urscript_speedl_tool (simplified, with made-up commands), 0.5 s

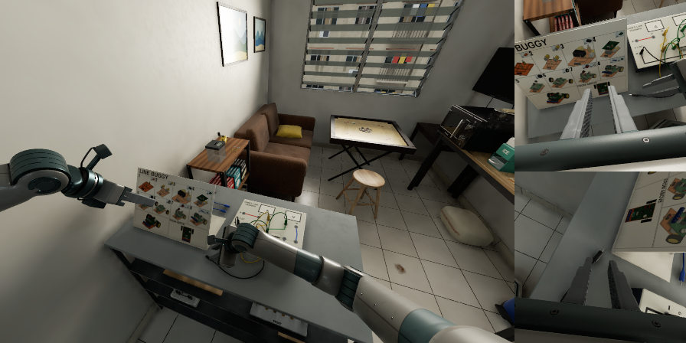R -171 696 406, -53 80 27, 8 -28 96, 28. L -355 419 420, 22 82 53, 92 0 -38, 28. Base. Camera 768, 0 59 81, 100 0 0

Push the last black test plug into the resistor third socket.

right: speedl(in_tool([0.008, 0.000, -0.003, -0.04, -0.04, -0.71]), a=5)
right: rq_move(200)
left: speedl(in_tool([0.000, 0.000, 0.000, 0.00, 0.00, 0.00]), a=5)
left: rq_move(199)
set_base([0.000, 0.000, 0.000])
